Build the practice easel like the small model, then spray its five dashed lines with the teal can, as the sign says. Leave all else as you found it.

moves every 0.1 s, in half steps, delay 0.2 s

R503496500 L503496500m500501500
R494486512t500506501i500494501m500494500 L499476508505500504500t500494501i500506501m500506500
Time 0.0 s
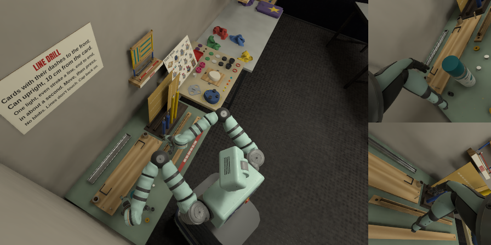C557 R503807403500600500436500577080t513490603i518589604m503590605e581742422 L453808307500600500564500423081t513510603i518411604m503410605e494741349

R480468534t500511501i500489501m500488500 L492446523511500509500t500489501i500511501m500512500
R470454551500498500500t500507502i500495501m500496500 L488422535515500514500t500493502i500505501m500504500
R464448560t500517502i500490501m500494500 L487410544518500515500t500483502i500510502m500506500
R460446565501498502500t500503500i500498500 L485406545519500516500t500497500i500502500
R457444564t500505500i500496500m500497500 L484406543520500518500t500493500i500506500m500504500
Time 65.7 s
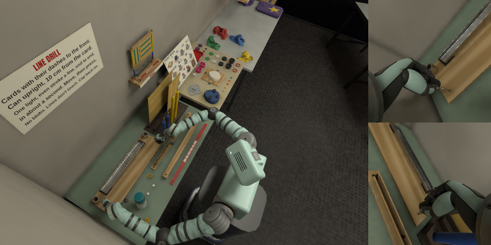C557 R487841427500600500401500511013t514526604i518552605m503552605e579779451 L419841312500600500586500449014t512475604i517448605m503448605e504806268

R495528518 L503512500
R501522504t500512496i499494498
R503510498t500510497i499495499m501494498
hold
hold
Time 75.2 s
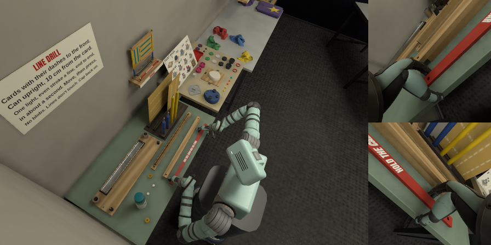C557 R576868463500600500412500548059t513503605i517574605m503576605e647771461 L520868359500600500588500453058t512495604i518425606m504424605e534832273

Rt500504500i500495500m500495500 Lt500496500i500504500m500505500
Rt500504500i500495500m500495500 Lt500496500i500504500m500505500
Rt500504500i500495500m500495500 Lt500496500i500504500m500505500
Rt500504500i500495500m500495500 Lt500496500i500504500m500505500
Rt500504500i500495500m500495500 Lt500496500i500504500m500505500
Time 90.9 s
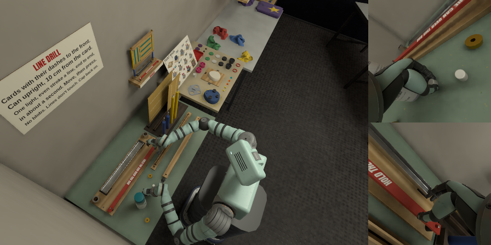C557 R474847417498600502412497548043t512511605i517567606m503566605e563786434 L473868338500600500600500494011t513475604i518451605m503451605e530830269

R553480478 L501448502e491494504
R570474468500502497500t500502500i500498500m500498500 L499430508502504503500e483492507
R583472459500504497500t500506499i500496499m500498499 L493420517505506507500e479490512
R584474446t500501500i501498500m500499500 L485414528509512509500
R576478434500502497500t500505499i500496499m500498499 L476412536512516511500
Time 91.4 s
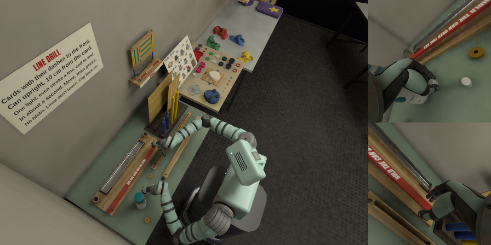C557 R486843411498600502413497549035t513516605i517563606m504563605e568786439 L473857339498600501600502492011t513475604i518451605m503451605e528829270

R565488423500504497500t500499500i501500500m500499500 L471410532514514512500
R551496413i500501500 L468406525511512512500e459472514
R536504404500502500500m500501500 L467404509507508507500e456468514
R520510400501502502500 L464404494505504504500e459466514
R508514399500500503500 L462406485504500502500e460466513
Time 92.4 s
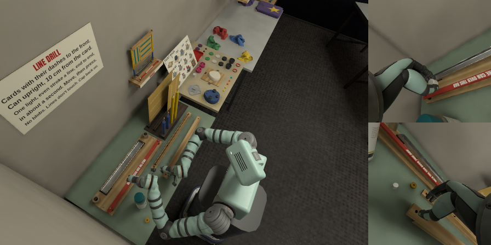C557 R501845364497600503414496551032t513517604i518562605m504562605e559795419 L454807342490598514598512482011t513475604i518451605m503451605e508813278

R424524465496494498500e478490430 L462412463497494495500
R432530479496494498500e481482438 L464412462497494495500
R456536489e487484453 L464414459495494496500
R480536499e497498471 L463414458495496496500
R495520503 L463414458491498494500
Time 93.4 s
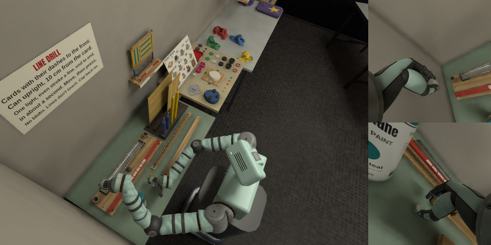C557 R482858352500600500412500548032t513517604i518562605m504562605e551792394 L432764319500600502599500488011t513475604i517451605m503451605e490775279

hold
hold
R503496500
L506496501500500500500
R503504500
R500518500
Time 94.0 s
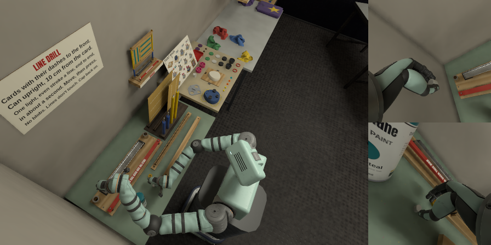C557 R482858352500600500412500548032t513517604i518562605m504562605e551793394 L431762318500600500599500488011t513475604i518451605m503451605e490772279

R500526500
R502526499
R503526500
R503524500
R504516502
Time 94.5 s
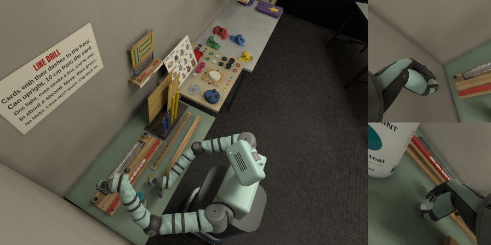C557 R481864351500600500412500548032t513517604i518562605m504562605e552795391 L431762318500600500599500488011t513475604i518452605m503451605e490772279

hold
R503498500
Rt500503500i500498500m500498500 Lt499492498m501502499
Rt500505500i500495500m500496500
hold
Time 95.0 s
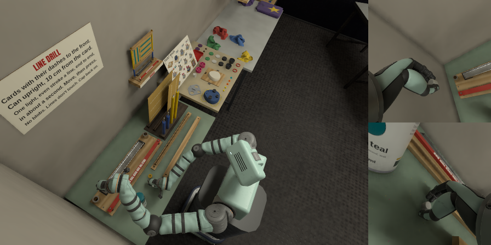C557 R481868352500600500412500548032t513517604i518562605m504562605e553797389 L431762318500600500599500488011t513475604i518452605m503451605e490772279

Rt500504500i500495500m500496500
Rt500504500i500495500m500496500
Rm500496500
Rt500503500i500495500m500496500 Lt502493498
Rt500503500i500495500m500496500
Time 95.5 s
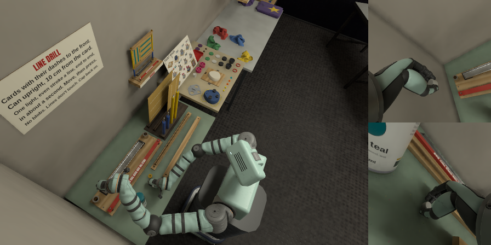C557 R481868351500600500412500548021t513523604i518556605m504557605e553797389 L431762318500600500599500488011t512475604i518452605m504451605e490772279

Rt500504500i500495500m500496500
Rt500504500i500495500m500496500
Rt500499500i500495500m500501500
Rt500504499i500497499m500500499
Rt500509497i500496498m500498499
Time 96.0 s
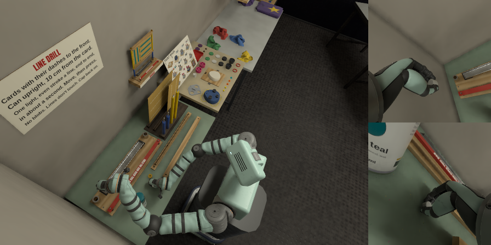C557 R481868351500600500412500548012t513526605i518550606m504552605e553797389 L431762318500600500599500488011t512475604i518452605m504451605e490772279

Rt501512496i499495497m500497499
Rt501507498i499498499m500498500 Lt503492498
Rt501506498i499497499m500497499
Ri500496499
hold
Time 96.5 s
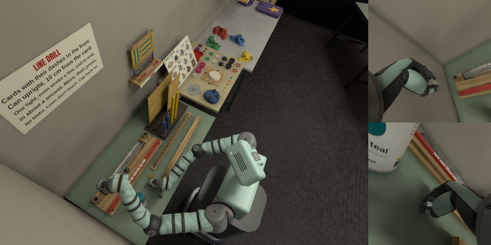C557 R481868351500600500412500548010t513528604i518548605m503553605e553797389 L431762318500600500599500488011t512475604i518452605m504451605e490772279

hold
R504472502t500507499 L497536500500506500500
R505446507 L491574494500510500500t499493499m500503499
R503440529e488472550 L487592492500512500500
R503444557t500509497i499495498m500496498e493470571 L487596492500514500500
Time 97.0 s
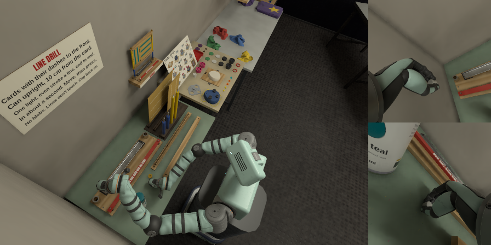C557 R482866351500600500412500547010t513527604i518548605m503553605e553796391 L431766318500600500599500486009t515474604i518453605m504451605e490775279

R505458584t500510496i499494497m500495498e504476583 L487596495500514500500
R505470601t501511496 L487596495500514500500
R507476607i500494498 L488596494500514500500
R507478607t500509498m501494498 L487596492500512500500
R506478606t499504499i500498500m501494498 L486596490501512502500
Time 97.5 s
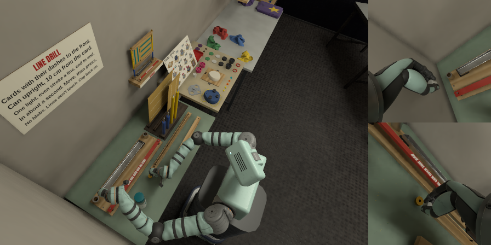C557 R482854369500600500412500547006t513530603i517545604m503552605e553790411 L426793316501600500596499473009t514474605i518453605m504451605e496792273

R506478606t498504499e528476568 L486598490501514502500
R507478605t498503499e529474563 L487598492498514501500t499491497m500504498
R505478604t498503499e533478558 L488596494498514501500t499491497i500504499m500505498
R506478606t498504499e534480552 L488594494501514502500t499491496m500506497
R506478606t499506498e533480548 L488590494501512502500t499491497i500504499m500508497
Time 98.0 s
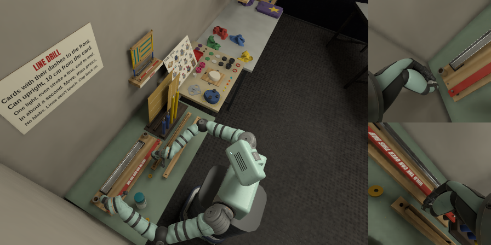C557 R483848398500600500412500547002t514532603i517542603m503551605e561784432 L421821313501600500592499461008t514473604i517456604m504450606e502802269

R506478603t498503499i500501500m500496498e531480541 L492576496500508500500m501509497
R507482600t498504498 L496562498500504500500t498491498
R506498581t498503499 L500542500
R504518558t499504498i500499500 L503526500t498492498i500499500
R503526529t499503499i500500501 L504512499t499493498i500498501m500508496
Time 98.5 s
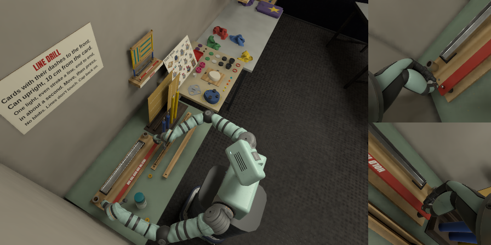C557 R484843426500600500412500547003t513531604i517543603m503551605e571779445 L418845312501600500588499453006t514472604i518458603m503450606e505808271

R503524508t498500500i500502501m500497499
R502514499
hold
Rt499502499
hold
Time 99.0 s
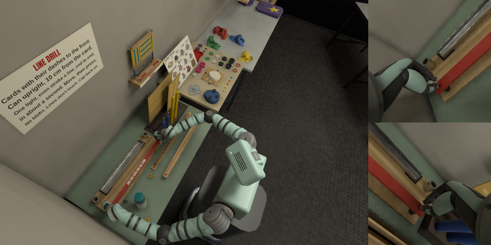C557 R484849434500600500412500547005t513529604i517544604m503551605e573782446 L418849312500600500588500453007t514473604i518456604m503450606e505809272

hold
Rt500503500
R503496498 L504496502t497494498
R505498494 L505498507
R507500493 L506500508500500503500
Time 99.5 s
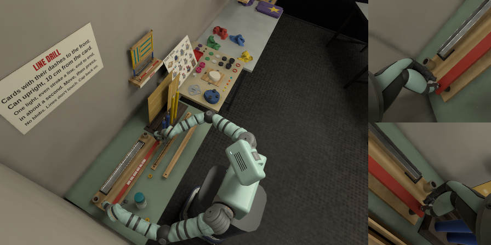C557 R484849434500600500412500548006t512529604i517545604m503551604e573782445 L418849312500600500588500453007t514473604i518456604m503451606e505809272

R505504497i500499500m501497499 L505502507
R503506498 L504506502
R502506499 L502506499t498492498
R503508500m500496499 L502506499
R503508500t499503499 L503506500
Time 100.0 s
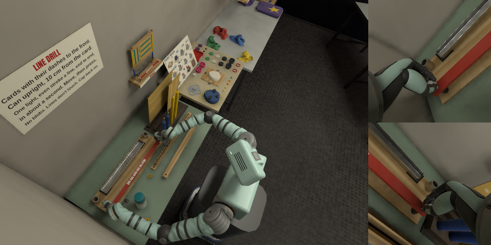C557 R484851433500600500412500548006t513529604i517544604m504551605e573783445 L418851313499600500588500453007t513473604i518456604m503451606e506810272

R503508500 L503506500t499491497
Rt500505498i500499499
Rt500506498i500498499m500497499 Li500501499m501508496
Rt500507498i500497499
Rt500508498m500496499
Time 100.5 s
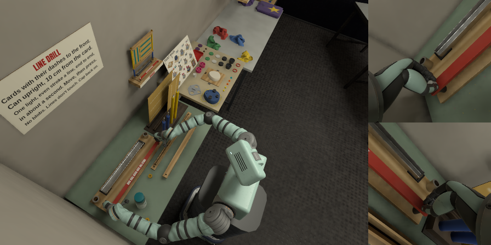C557 R484852433500600500412500548004t513529604i517544604m504549604e572784445 L418853313499600500588500453007t513473604i518456604m503451606e506810273

R504500499t500509497i500497499
R504494499m500495498
R503490500t500509497m500496499
R503488500
R503486500i500497499
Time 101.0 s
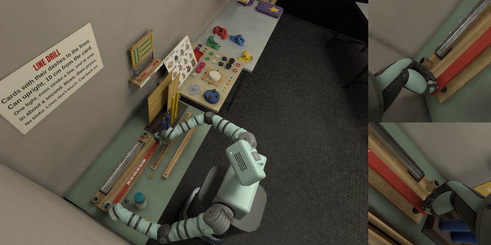C557 R484852433500600500412500548000t513533603i517542603m503548604e573784445 L418853313499600500588500453007t513473604i518456604m504451606e506810273

R503486500t500496502i500503502m500502502
Rt500499502i500500502m500498502
Ri500498501
Rt500503501m500496501 Li500500501
Rt500502500i500497499m500499500
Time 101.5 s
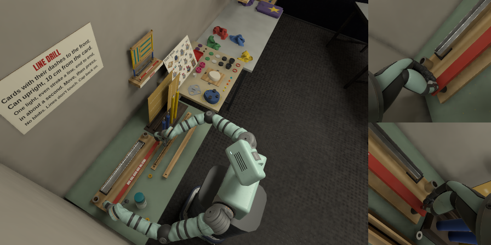C557 R484850433500600500412500548000t512533604i517544605m503547605e573782445 L418853313499600500588500453007t513473604i518456604m504451606e506810273

Rt501507498i500494498m500498499 Lt499495499m500504498
Rt502512496i499492497m500496498 Lt500501500i500500499m500501500
Rt501510496i499493497 Li500499499m500499500
Rt501504499i499497499m500499500 Lt500502500i500498499m500498500
Ri500497499 Lt500502500i500497500m500498500
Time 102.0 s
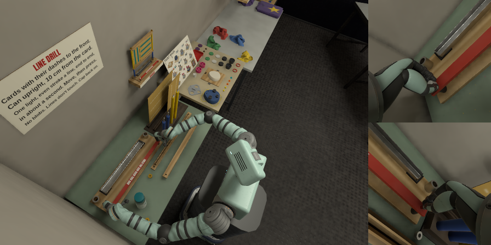C557 R484850433500600500412500548000t512535604i518542605m503543605e573782445 L418853313499600500588500453008t513474604i518456605m504450606e506810273

Rt501503499i500497499 Lt500503500i500496501m500497500
Ri500497499 Lt500507500i500488501m500491500
Rt501503499 Lt500505500i500488501
Ri500498499 Lt499503500i500490501
hold
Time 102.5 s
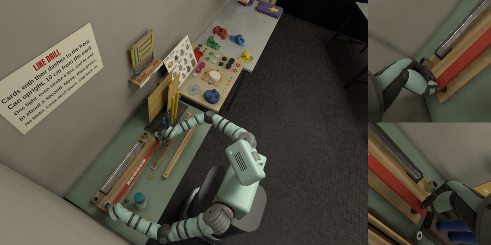C557 R484850433500600500412500548000t512535604i518542605m503542605e573782445 L418853313499600500588500453017t513478604i518451604m504446606e506810273

Lm500500499
Li500499500
L503490500i500499500
L503478500
L505472497
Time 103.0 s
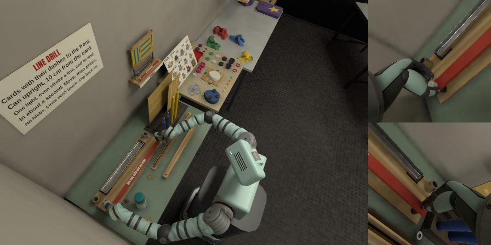C557 R484850433500600500412500548000t512534605i518541605m503542605e573782445 L418853313499600500588500453028t513481604i518441605m504441605e506810273

L506476491
Rt501503499i501500500 L505482489
L504490495
hold
Rt500503499i500501500 Lt500497500i500503500m500502500
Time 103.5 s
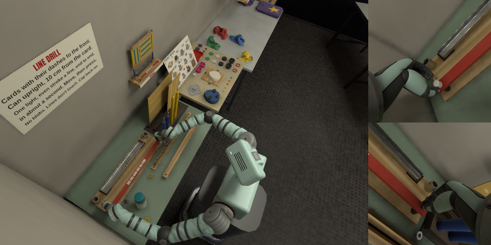C557 R484850433500600500412500548000t512534605i518541605m503542605e573782445 L418848311499600500588501453028t513481604i518441605m504441605e506809271

Lt500495500i500505500m500504500
Lt500495500
Lt500495500i500505500m500504500
Lt500496500i500505500m500504500
Lt500496500i500505500m500504500
Lt500496500i500505500m500504500
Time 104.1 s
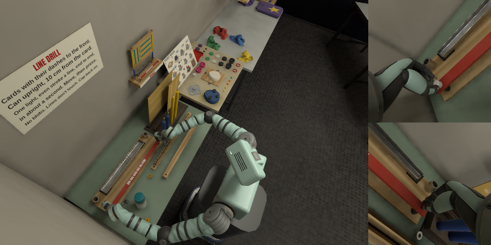C557 R484850433500600500412500548000t511534605i518541605m503542605e573782445 L419848311499600500588500453017t513476604i518446605m504445605e506809270

Lt500496500i500505500m500504500
Lt500496500i500505500m500504500
Lt500496500i500506500m500504500
Lt500496500i500506500m500504500
Lt500495500m500504500
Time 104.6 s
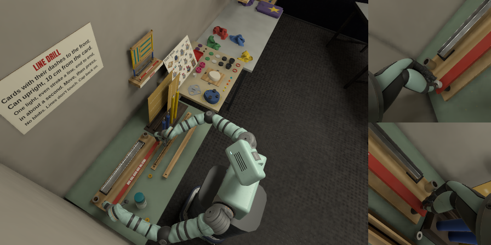C557 R484850433500600500412500548000t511534605i518541605m503542605e573782445 L419848311499600500588500453005t513470604i518453606m504451605e506809271

L503498500t500495500m500504500
L503502500t500495500m500504500
L503508500t500495499i499503499m500501500
L503512500t500495498m500501500
L503514500i500502499
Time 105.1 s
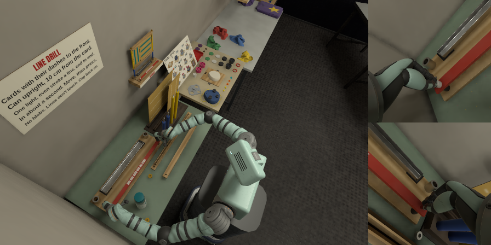C557 R484850433500600500412500548000t511534605i518541605m503542605e573782445 L418849311499600500588500453000t513466605i518458605m504457605e506809271

L504518499t501490497i500506498m500502500
L503522498t503483494i499509496m500503499
Lt503482493i499509496m500503499
Lt503485494i499510495m500501499
Lt502491497i500506498m500499501
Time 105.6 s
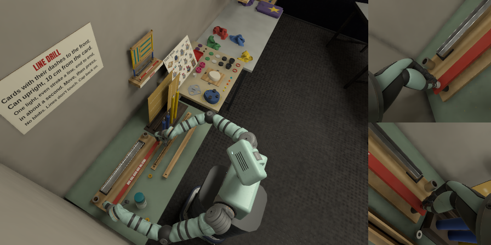C557 R485850433500600500412500547000t511534604i518541605m503542605e573783445 L419850312498600500588502453000t511466605i517461604m504460603e506810272

Lt502492497
hold
Lt503490497
Lt503489496i499504498
Rt501503499 L502520496t503487496m500499501
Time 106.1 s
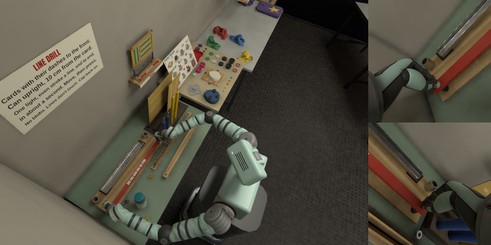C557 R485850433500600500412500548000t511534604i518541605m503542605e573783445 L419851312499600500588501453000t510467605i518464603m504460603e506810272

L502524496i498505498
L502528496t503485495
Lt504484494i498506497m499500500
Lt505483494i500507497
Lt505482493i500507496m500501500
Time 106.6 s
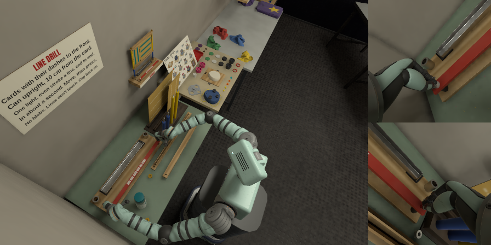C557 R485850433500600500412500548000t512534604i518541605m503542605e572783445 L419851312498600500588501453000t509467605i516465603m504460603e506810272

Lt505482493i499507496
hold
Rt501503499i500499500
hold
L499528496
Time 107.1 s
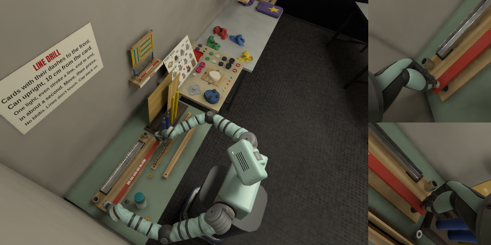C557 R485850433500600500412500548000t512534604i518541605m503542605e572783445 L419851312498600500588501453000t509466604i517466602m504460602e506810272

Rt501504498m500499499 L499532496i499506497
Rt501504499i499498499 L499536496
hold
Rm500499500
hold
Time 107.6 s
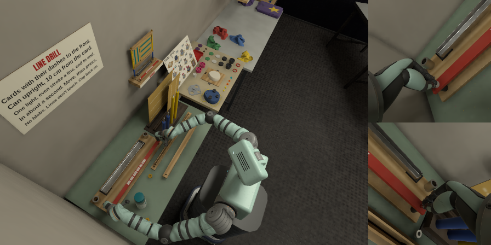C557 R486849433499600500412500548000t512535604i519542605m503542605e572783445 L419851312498600500588502453000t509465604i517466602m504460602e506810272

hold
L497536495
L497538495
L495542496
L495544496
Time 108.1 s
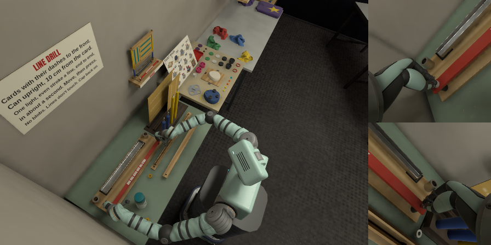C557 R486849433499600500412500548000t512535604i518543605m503542605e572783445 L419851312498600500588502453000t509465604i517466602m504460602e506810272

L494546495
hold
hold
hold
Rt500502499i500498500 L497518495t505486494i500503498m500500501
Rt500500499i500501500m500502500 L499492496t504496498i501493502m500494502
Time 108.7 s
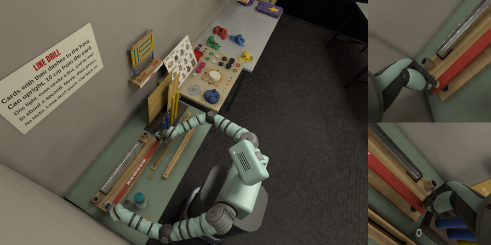C557 R486849433499600500412499548000t512535604i518543605m503542605e572783445 L419851312498600500588502453000t509465604i517466602m504460602e506809273

Rt500496500i500504500m500504500 L498474497t504508500i501483503m500488503
R502490499t500496500i500506500m500505500 L502462499t503513501i500481503m500490502
R509466499i500504500 L509452499i500485502m500490502
R511448502497500502500t501496500i500504500m500504500 L510448498t501508501i499491500m500494500
R519452506488500511500t501492500i500507500m500508500 L506440501
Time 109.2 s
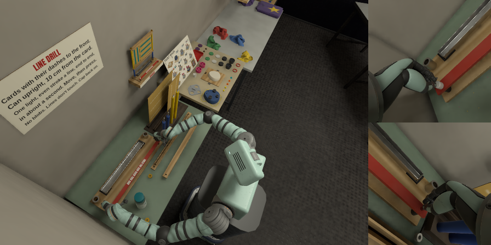C557 R483850433500600500412500548000t512533604i518545605m503545605e573782446 L418848312500600499588500453004t512469604i518453605m504450605e505809271

R529468509479498519500t501488501i499512500m500513501 L501436502
R535486512476498522500t500484501i499516500m500513500 L501446502
R541494513474500523500t500487500i499513500m500514500 L503458500
R540498511476504524500t500491500 L503476500
R539500510480508527500
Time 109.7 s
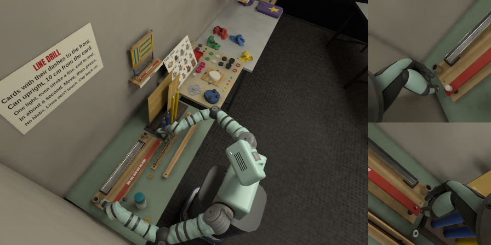C557 R489840435488599488412495547023t513521605i518558606m503557606e583779454 L419833311499600500588501453020t513477605i517445605m504444605e503805269

R533500506485514528500
R529500507490520527500
R523500506493522525500 L502498499
R521500505496524525500
R519500503497528524500e531558481
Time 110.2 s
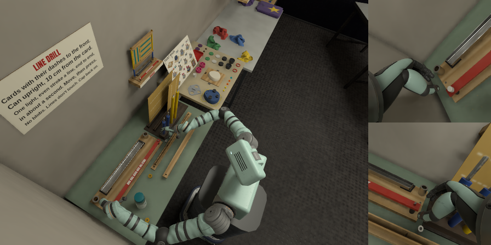C557 R497839437463589474420483557041t512512605i517566605m503567605e601788459 L419830311499600500588500453020t513477605i517444605m504444605e503804269

R516500501499528523500
R513500501500528522500
R513500501499530520500
R513500501501530519500
R513500501502530520500
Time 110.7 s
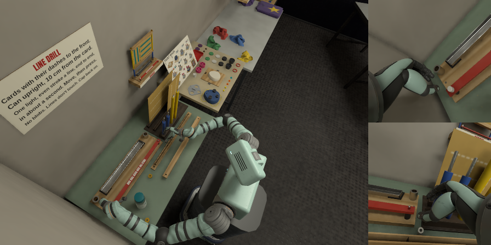C557 R501839438437577486444468577041t512512605i517566605m503567605e612807452 L419830311499600500588500453020t513477605i517444605m504444605e503804269

R510500500502530520500
R510500500501530519500e498546455
R511500502501530519500
R511498502501530519500
R512498504500530517500
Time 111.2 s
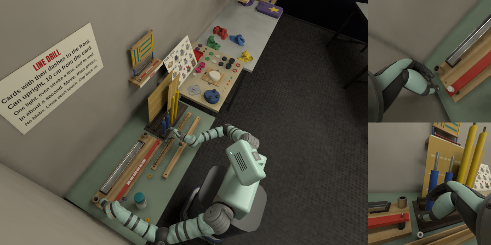C557 R503839439424565504471461588041t512512605i517566605m503567605e613819442 L419830311499600500588500453020t513477605i517444605m504444605e503804269

R511496505500530517500
R512496506498530518500e490540434
R512494511495530518500e490540426
R513490515493530517500e487534429
R515488519491530516500e484526435
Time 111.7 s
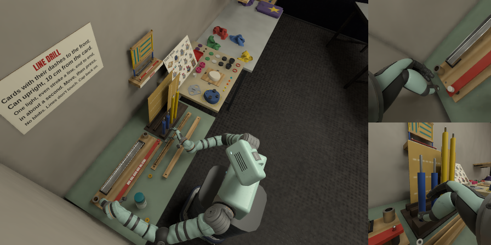C557 R506838441419552526504460591041t512512605i517566605m503567605e612830427 L418830311499600500588500453020t513477605i517444605m504444605e503804269

R517486525486528515500
R519482531482526513500
R521478537476522512500
R521476544472518510500
R514476548471516508500
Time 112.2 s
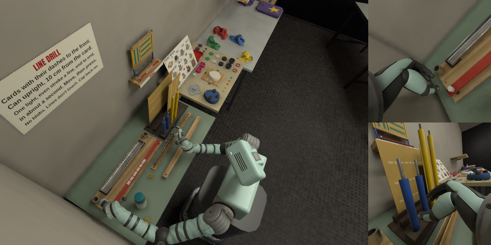C557 R510835448422545543534473590041t512512605i517566605m503567605e609836412 L418830311499600500588500453020t513477605i517444605m504444605e503804269

R507480551473514507500
R491496543479510505500e468488510
R477510530490506502500
R484508516
hold
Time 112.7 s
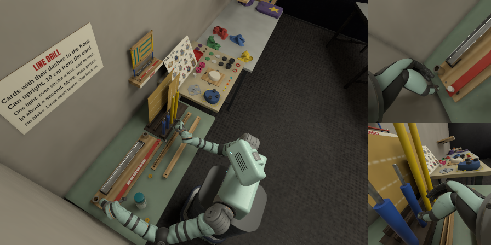C557 R512831460424550541547498588041t512512605i517566605m503567605e603835410 L418830311499600500588500453020t513477605i517444605m504444605e503804269

hold
hold
R503498500
L503496500
R501500502
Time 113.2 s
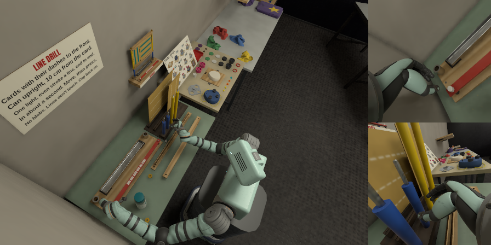C557 R509833462424551542548500588041t512512605i517566605m503567605e601834411 L419830311499600500588500453020t513477605i517444605m504444605e503804269

R501500502
hold
hold
R494502509
R485508518500498503500
